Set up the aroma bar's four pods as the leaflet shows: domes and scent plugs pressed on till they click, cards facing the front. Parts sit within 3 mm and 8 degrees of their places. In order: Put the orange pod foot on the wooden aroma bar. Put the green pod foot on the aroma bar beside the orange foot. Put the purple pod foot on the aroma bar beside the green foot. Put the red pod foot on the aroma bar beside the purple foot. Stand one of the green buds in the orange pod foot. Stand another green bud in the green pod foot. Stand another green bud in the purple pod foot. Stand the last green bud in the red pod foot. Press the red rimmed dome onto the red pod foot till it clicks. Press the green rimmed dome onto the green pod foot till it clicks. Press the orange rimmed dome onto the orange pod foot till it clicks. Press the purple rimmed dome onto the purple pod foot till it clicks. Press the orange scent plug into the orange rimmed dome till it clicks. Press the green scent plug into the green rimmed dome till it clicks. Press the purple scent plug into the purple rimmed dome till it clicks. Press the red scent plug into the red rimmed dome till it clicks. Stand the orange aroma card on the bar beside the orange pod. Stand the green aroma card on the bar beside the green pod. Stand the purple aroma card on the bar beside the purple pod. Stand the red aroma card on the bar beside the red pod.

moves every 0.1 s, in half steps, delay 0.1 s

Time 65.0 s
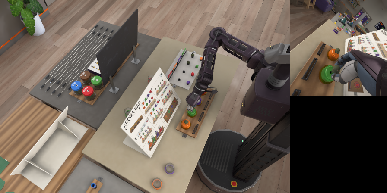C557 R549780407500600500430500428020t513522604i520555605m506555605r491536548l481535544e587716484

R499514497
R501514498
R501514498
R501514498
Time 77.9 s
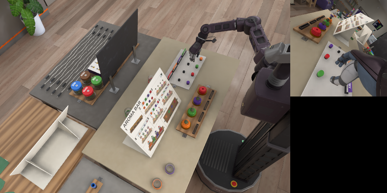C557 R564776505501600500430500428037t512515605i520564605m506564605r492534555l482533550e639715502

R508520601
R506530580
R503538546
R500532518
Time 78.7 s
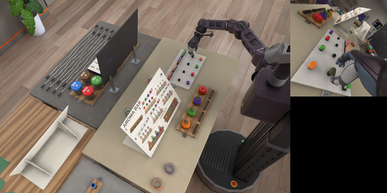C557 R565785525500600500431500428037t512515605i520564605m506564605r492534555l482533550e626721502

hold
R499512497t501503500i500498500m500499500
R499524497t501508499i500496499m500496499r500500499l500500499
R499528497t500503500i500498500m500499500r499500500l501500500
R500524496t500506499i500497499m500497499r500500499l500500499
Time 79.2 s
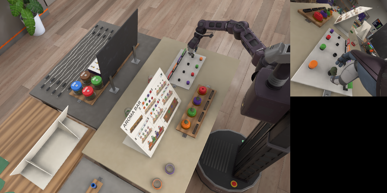C557 R565787525500600500430500428033t513517604i520562605m506563605r492534555l482533550e625723501

R500514496t500498500i500500501m500500501r500500501l500500501
hold
R501500498i500501500
Rt500503501i500494500m500495500
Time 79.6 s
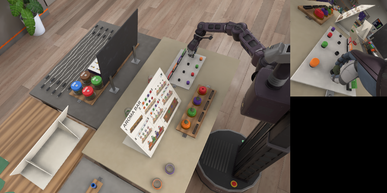C557 R565791525500600500430500428029t513519604i520561606m506561605r492534555l482533550e624725501

Rm500494500
Rt500504500m500494500
Rt500503500m500497500
Rt500505499i500497499m500498499r500500499l500500499
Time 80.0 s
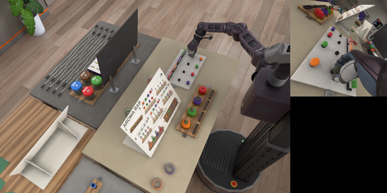C557 R565791525500600500430500428023t513521605i520556606m506557606r492534556l482533551e624725501

Rt500510497i499495498m499496497r500500497l500500498
Rt501511497i499494498m499495497l501500498
Rt501511497m500494498l501500498
Rr500500498l501500498
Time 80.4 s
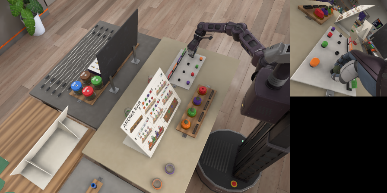C557 R565791525500600500430500428020t513523604i520555605m505556605r492534553l482533549e624725501

Rr500500498
Rr500500498l500500498
hold
R502484496i499494499r500500498l500500498
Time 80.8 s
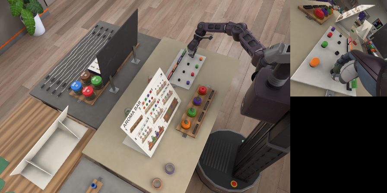C557 R565791525500600500430500428020t513523604i520555605m506556605r492534551l482533546e624725501

R502462496
R502446477e532462506
R502442444r500501498l500501498
R506452412
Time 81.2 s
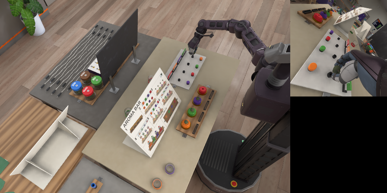C557 R565784523500600501430501428020t513523604i520554606m506556605r492534549l482533545e627721502

R507470395
R506482388
R506488388r499501499l500501499
R507490386
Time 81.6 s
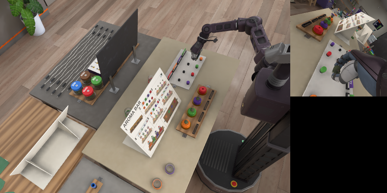C557 R567778502500600501430501428020t513523604i520554606m506556605r492535548l482534543e640716502

R507490386e524494496
R505490385e514492498
R505488387e507492499
R505488385e496494500
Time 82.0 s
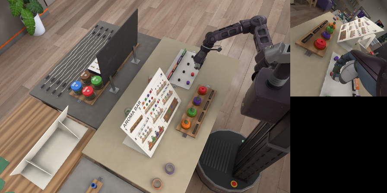C557 R568776479500600501430501428020t513523604i520554606m506556605r491535547l482535543e646715502

R507490386e484492501
R506496388
R506506390
R504518411
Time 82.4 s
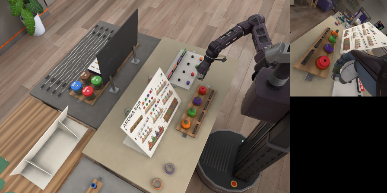C557 R570774456500600501430501428020t513523604i520554606m506556605r491535547l482535543e643713502

R504530444
R502530477
R502520492
hold
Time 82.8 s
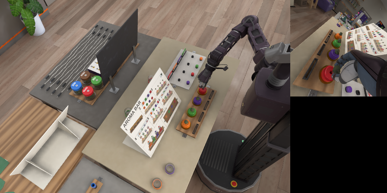C557 R571780446500600500431501428020t513523604i520554606m506556605r491535547l482535543e635714502

hold
hold
hold
R500502496
R501506494
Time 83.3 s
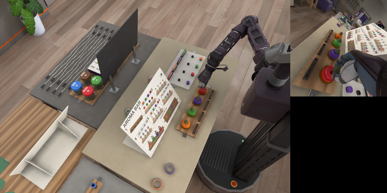C557 R571780446500600500430500428020t513523604i520554606m506556605r491535547l482535543e635714502

R503512495
R501518498
R499520497
R499518497
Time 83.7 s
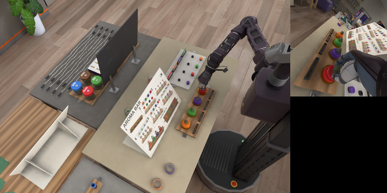C557 R571783446500600500430500428020t513523604i520554606m506556605r491535547l482535543e634715502

R501510498
R501504498
hold
hold
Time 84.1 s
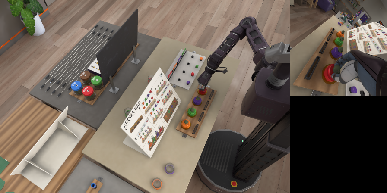C557 R571785446500600500430500428020t513523604i520554606m506556605r491535547l482535543e634716502

R500500500
R500498500t501508499i500496499m499496499
Rt500503500i500498500m500499500
Rt500499500i500501500m500501500
Rt500497500i499503500m501503500
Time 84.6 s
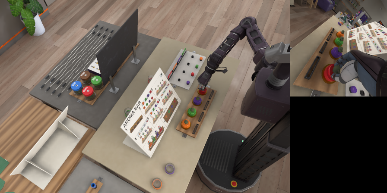C557 R571785446500600500430500428020t513523605i520555606m505556605r491535547l482535543e634716502

Rt500495500i499505500m500505500
Ri500504500
Rt500498500i500504500m500502500r500499502l500499501
Rr500499505l500498504
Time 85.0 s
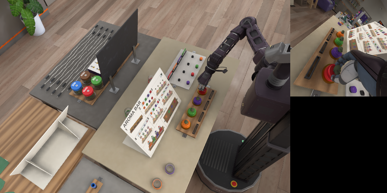C557 R571785446500600500430500428029t513518605i519559606m506561606r491535547l482535543e634716502

Rl500499503
Rl501499505
R499496497r500500502
R500476496l501500503
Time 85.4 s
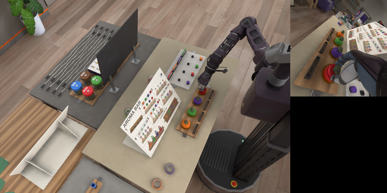C557 R571785446500600500430500428031t512518605i520561606m506561606r491534552l482533546e634716502

R495456497t500495500i500505500m500505500r500500502
R470446508500508500500t500485500i500514500m500514500l500500501
R440450520500516500500r500500502
R416468529500522500500
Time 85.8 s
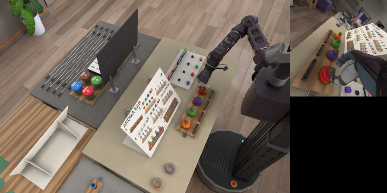C557 R569777447500600500429500430041t512513605i520567606m506567606r491534554l482533549e634713502

R402488534500526500500i500503499
R397500535500528500500
R397502535500530500500
R399504536501530503500e431498483
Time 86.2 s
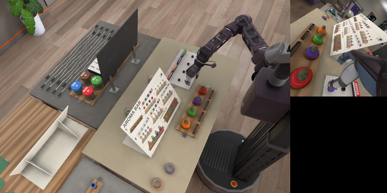C557 R550773453501600500418501443060t512503605i520575605m506575605r491534555l482533550e622711501

R399504536501528503500e434494480
R398502538502528501500
R397502535502530501500
R399502536502530501500
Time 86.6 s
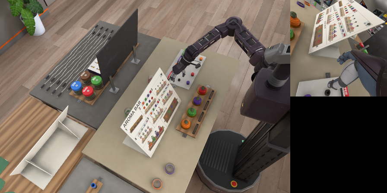C557 R529774461501600499408501460060t512503605i520576605m506575605r491534555l482533550e608710496

R399502536501528503500
R399504536501528503500
R399506536504528502500e424514446
R402514535504530502500
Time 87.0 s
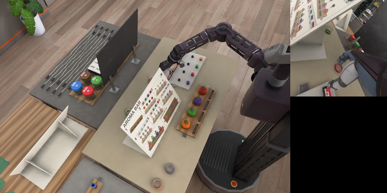C557 R508775468501600499402501480060t512503605i520576605m506575605r491534555l482533550e593713489

R409522533504528502500
R439534522502518501500
R468538511
R491528505503502504500
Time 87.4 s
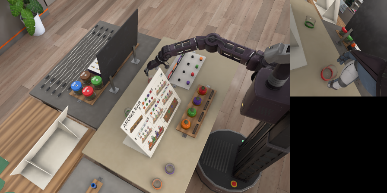C557 R490779474501600499400501497060t512503605i520576605m506575605r491534555l482533550e578720475

hold
R501502498
R499500497
hold
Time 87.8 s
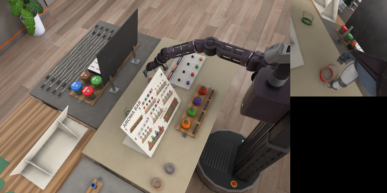C557 R488782475500600500400500498060t512503605i520576605m506575605r491534555l482533550e577723473

hold
hold
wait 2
R504498497
hold
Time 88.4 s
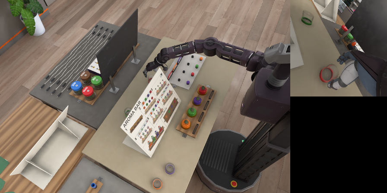C557 R488782475500600500400500498060t512503605i520576605m506575605r491534555l482533550e576723473

hold
hold
R500516496t500504500i500496500m499497500
R500532496t501511500i500493500m499494499r500500499
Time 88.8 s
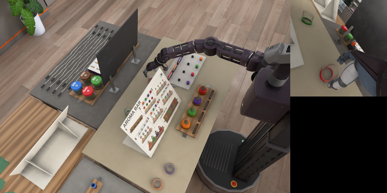C557 R488783475500600500400500498060t512503605i520576605m506575605r491534555l482533550e577723473

R500540496t500503500i500497500m500497500r500499500
R502534496t501514499i500492500m500492499r500500499
R502522496t500497499i500501500m500501500r500500501
Rt500496500i500502500m500502500
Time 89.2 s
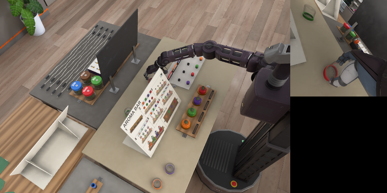C557 R488790474500600500400500498045t513511605i520569605m505569605r491534555l482533550e576728471

Rt499494500m500504500
Rt500504500i500495500m500496500
R501498498t500505500i500495500
Ri500495500
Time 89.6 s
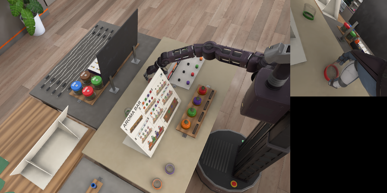C557 R488791474500600500400500498048t513509605i520569605m505570605r491534556l482533550e576729471

Rt500508500i500497500m500497500
Rt502527494i499488498m500489497r500500498l500500499
Rt504542485i498479496m500481494l501500498
Rt505544481i498476494m499478492r500500497
Rt504540485m499478493l501500498
